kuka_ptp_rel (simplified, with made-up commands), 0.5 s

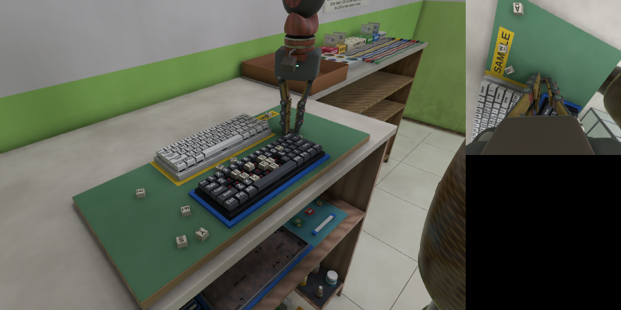R joints -17 16 39 99 0 26 71, 501 149 45, 0 0 -100, -81 -59 0, 14. Torso joints 257. Camera 45 595 364, 72 -43 -54, -53 -85 -3

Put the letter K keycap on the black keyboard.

PTP_REL {A1 -1.15, A2 -3.05, A3 -1.33, A4 1.63, A5 -0.09, A6 2.80, A7 -9.86}
GRIP(13.0)
